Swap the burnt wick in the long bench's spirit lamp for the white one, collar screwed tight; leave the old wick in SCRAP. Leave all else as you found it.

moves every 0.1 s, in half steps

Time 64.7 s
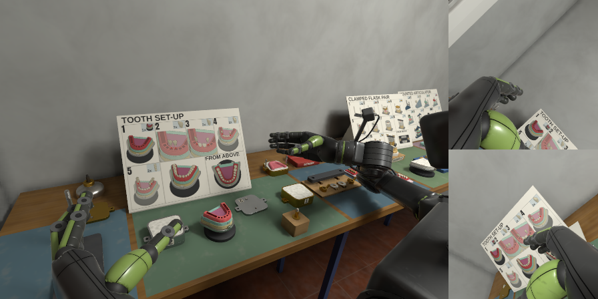C524 R543560394402505479480508598096t515488623i521606624m504606625r487607622l472604602e635600426 L474550309509493599597524493096t515512623i521394624m504394625r487393622l472396602e496636253

R502498501 L502498501
Lm500502500
Li498500500m500519499r500511501l500502501
Li496500500m500544485r500542494l502524507
Li495500500m502554462r502563467l506554496
Lm502539457r503549448l507560468
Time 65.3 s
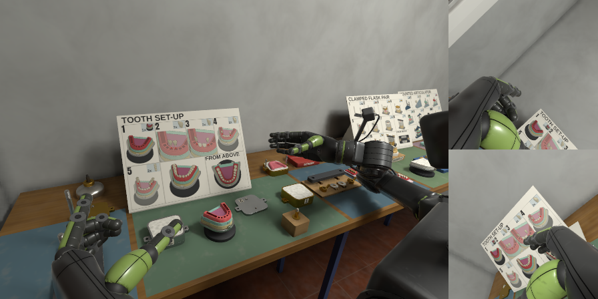C524 R543560394402505479480508598096t515488623i521606624m504606625r487607622l472604602e635599426 L474550309509493599597524493075t515512623i517395624m505448598r489451601l476440605e496636253

Li498500500m502516470l505537455
Ll501510466
Lm500501494
Lm500500496r500500498l500498495
Rm500498500 Lr500499496l501499497
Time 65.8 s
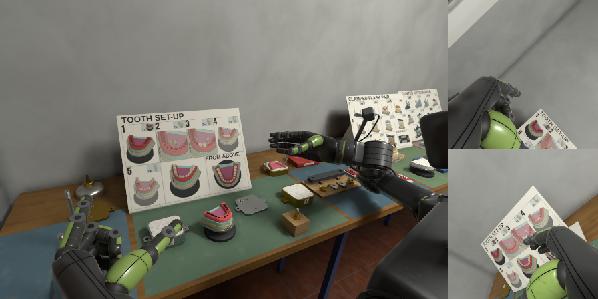C524 R543560394402505479479508598096t515488623i521606624m504606625r487607622l472604602e635599426 L474550309509493599597524493072t515512623i515394624m506456575r490460570l478461562e496636253

Ri498500500m500481499r500489501l500498501
Ri496500500m500456485r500458494l502476507 Lr500500498l500500499
Ri495500500m502446462r502437467l506446496 Lr500500499
Rm502461457r503451448l507440468
Ri498500500m502484470l505463455
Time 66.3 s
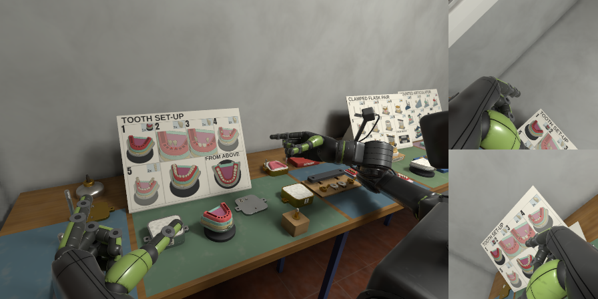C524 R543560394402505479480508598073t515488623i516604624m505547590r489542589l477548596e635599426 L474550309509493599597524493072t515512623i515394624m506456575r490460566l479461560e496636253

Rl501490466
Rm500499494
Rm500500496r500500498l500502495
R501498503r500501496l501501497 L502496501
R502490501r500501496e500492500 L502488501e500490500
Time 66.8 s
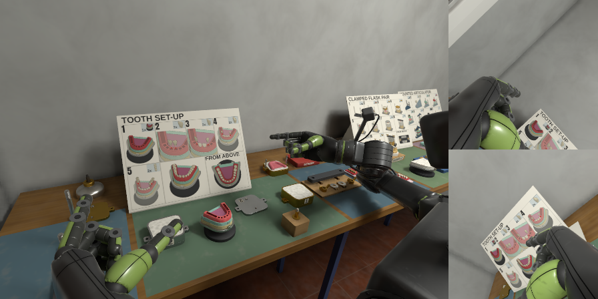C524 R543560394402505479480508598072t515488623i515606624m506544575r490540568l479539560e635599426 L474550309509493599597524493072t515512623i515394624m506456575r490460566l479461560e496636253

R502480501r500500498l500500499e500480500 L501478503e500480500
R502470501r500500499e502470501 L502470504e502472501
R502462504e500464500 L503462502e500464500
R503454502e497456501 L502452501e497454498
R502450501e497452501 L502448501e493450496
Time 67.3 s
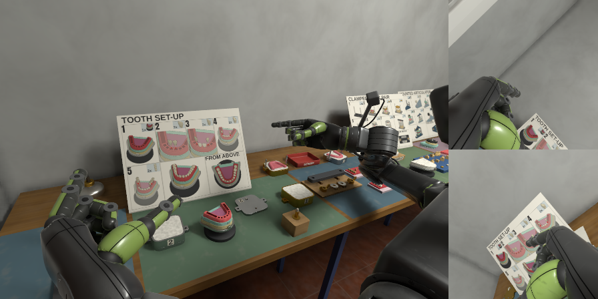C524 R543549394402505479479508598072t515488623i515606624m506544575r490540566l479539560e635591426 L474540309509493599597524493072t515512623i515394624m506456575r490460566l479461560e495627253

R502452501e497454501 L502452501e495454497
R502456501e498458499 L502456501e498458499
R502460501e500460500 L502458501e500460500
R502464501e501464498 L502462501e502464501
R503464502e503466499 L502464501e503466502
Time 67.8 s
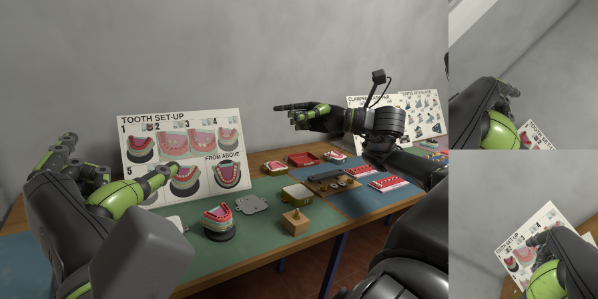C524 R543538394402505479479508598072t515488623i515606624m506544575r490540566l479539560e635579426 L474529309509493599597524493072t515512623i515394624m506456575r490460566l479461560e495615252

R503460502e500462500 L503460502e502462501
R502456501e500458500 L503454502e498456499
R502458501e500458500 L502456501e500458500
R502458501e500460500 L502458501e500460500
R502460501e500462500 L502458501e500462500
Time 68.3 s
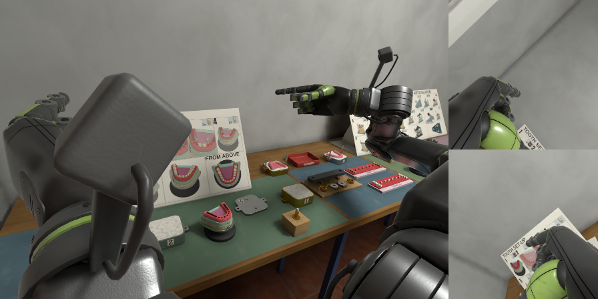C524 R543527394402505479479508598072t515488623i515606624m506544575r490540566l479539560e635568426 L474517309509493599597524493072t515512623i515394624m506456575r490460566l479461560e495604252

R502460501e500462500 L503460502e502462501
R503460502e502460501 L504458500e502462501
R503458502e502458501 L504456500e500460500
R504458500e500460500 L502456501e500458500
R503458499e500460500 L502458501e502460501
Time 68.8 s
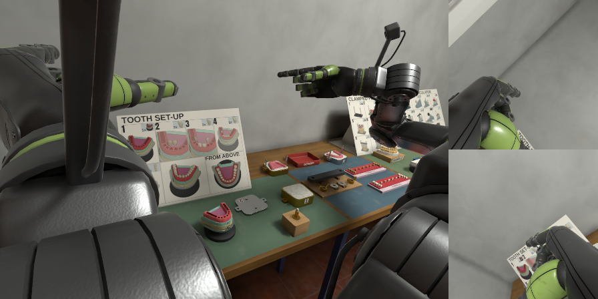C524 R543517394402505479480508598072t515488623i515606624m506544575r490540566l479539560e635557426 L474507309509493599597524493072t515512623i515394624m506456575r490460566l479461560e495593252

R502458501e500460500 L503458499e502462501
R502456501e500458500 L504456500e500458500
R503456499e500458500 L504456500e500458500
R504458500e500458500 L503456502e500460500
R504460500e503462499 L503460499e502462501
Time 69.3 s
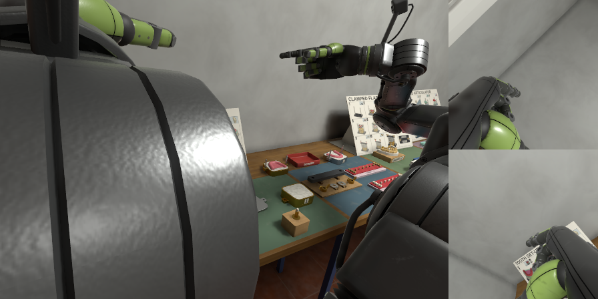C524 R543504395402505479480508598072t515488623i515606624m506544575r490540566l479539560e635545426 L474495309509493599597524493072t515512623i515394624m506456575r490460566l479461560e495582252

R504466500e503468499 L503466499e507470504
R503476499e504476498 L503476499e509478505
R503486499e503486499 L504486500e505488503
hold
hold
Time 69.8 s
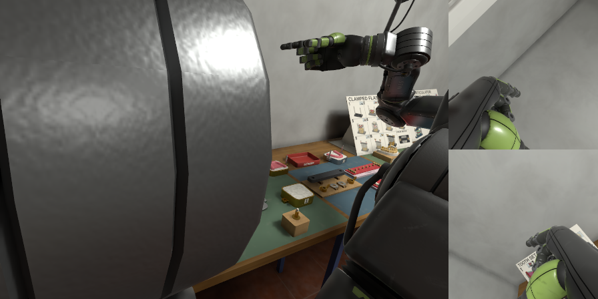C524 R543500395402505479479508598072t515488623i515606624m506544575r490540566l479539560e635540426 L474491309509493599597524493072t515512623i515394624m506456575r490460566l479461560e496577253

hold
B500502493
B501507479
B501513463
B502518450
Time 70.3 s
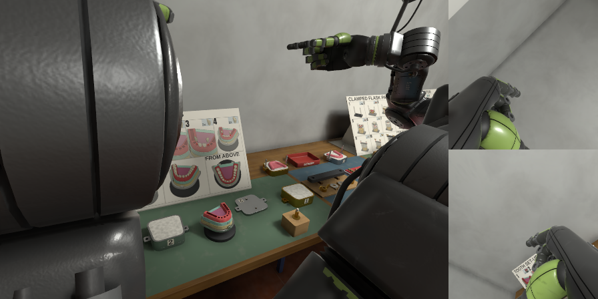C524 R547500397401505487487508599072t515488623i515606624m506544575r490540566l479539560e640540422 L472491318517493598596524485072t515512623i515394624m506456575r490460566l479461560e491577258

B503521440
B503523434
B503523433
L504496500 B503522437
B503519446
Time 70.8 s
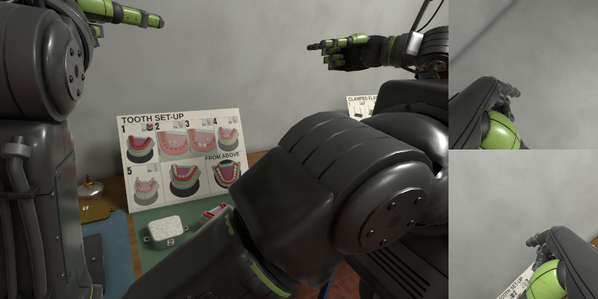C524 R557500401401505509510508599072t515488623i515606624m506544575r490540566l479539560e655540404 L466491340538493592590524465072t515512623i515394624m506456575r490460566l479461560e471577280

B502514459
B501509474
B500503489
hold
hold
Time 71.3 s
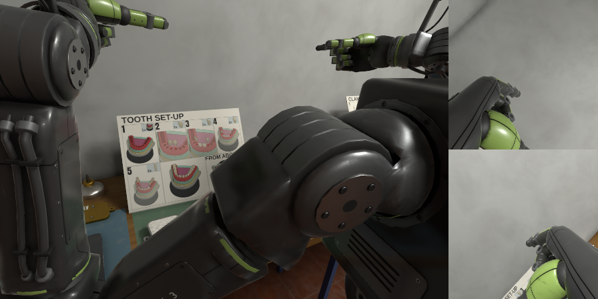C524 R562500403402505518518508598072t515488623i515606624m506544575r490540566l479539560e660540396 L467491350546493589587524457072t515512623i515394624m506456575r490460566l479461560e465577289

hold
hold
hold
hold
hold
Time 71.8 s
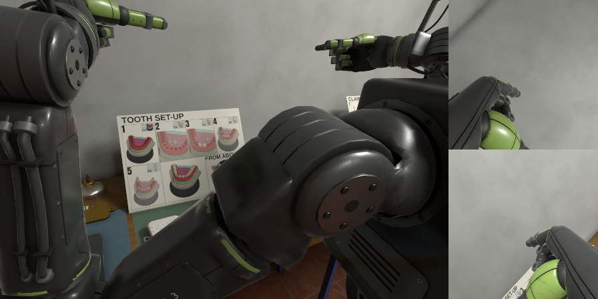C524 R561500403402505518518508598072t515488623i515606624m506544575r490540566l479539560e659540397 L466491350546493589587524457072t515512623i515394624m506456575r490460566l479461560e465577289

hold
Rt500506502i500494502 L491514508495500501500t500494502i500506502
Rt500512502i500489502 L474532522490500501500t500488502i500511502
Rt500511501i500488501 L460548534487500502500t500489501i500512501
Rt500511500i500489500 L451560541484500504500t500489500i500511500
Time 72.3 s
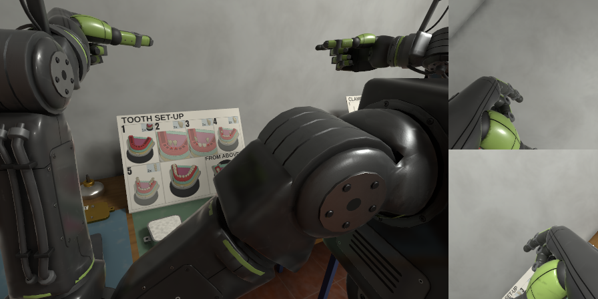C524 R562500403402505518518508598053t515500625i515593626m506544575r490540566l479539560e659540397 L459499356546500589587521455054t515500625i515407626m506456575r490460566l479461560e467579289

Rt500504500i500498500 L446566545481498505500t500491499i500510499
Rt500507500i500492500m500500499r500500499l500500499 L446564545479496504500t500490500i500511500
Rt500503500i500497500r499500500l501500500 L447564544478496506500t500498500i500501500
Rr499500500 L447564544478496506500t500491500i500508500m500500499r500500499l500500499
Rt500507500i500493500r500500499l500500499 L448564546478494506500t500497500i500504500m500500499r499500500l501500500
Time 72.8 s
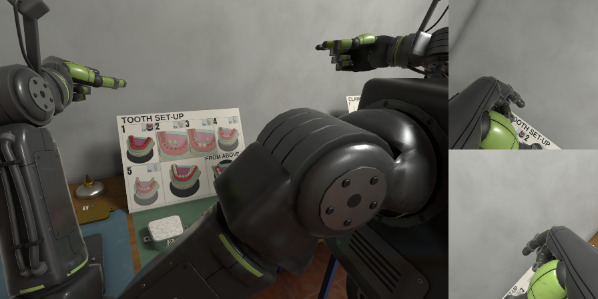C524 R562500403402505518518508598044t515506625i515586626m506544574r490540566l479539560e659540397 L444519369544520588587517453035t515488625i515420626m506456574r490460566l479461559e469581286

Rt501518499i501482499m500500497r500500497l500500497 L448564546476492505500t500497500m500501500r499500500
Rt500502500i500498500m500500501r501500500l500500501 L448564546476490505500t500498500i500504500m500500501r500500501
Rt499493500i499509500r500500501l500500501 L450562547478490506500t501487498i501514498m500500498r500500498l500500498
Rt499489500 L452564548476490505500t500498500i500502500m500499500r501500500l500500499
L451562546476488505500i499494500l500500501
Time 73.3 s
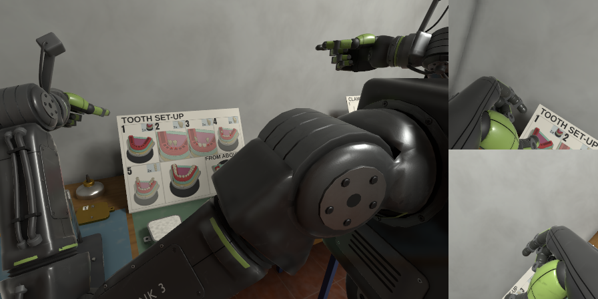C524 R562500403402505518518508598043t515507625i515586626m506544575r490540566l478539559e659540397 L429539383535542584590510457025t516482624i516427625m506456573r490460566l479461559e465576286

L451562546476486505500m500500501r500500501l500500501
L450564547475486507500
L451564550474486506500t500501500
L452562548475484504500
L452562548475482504500
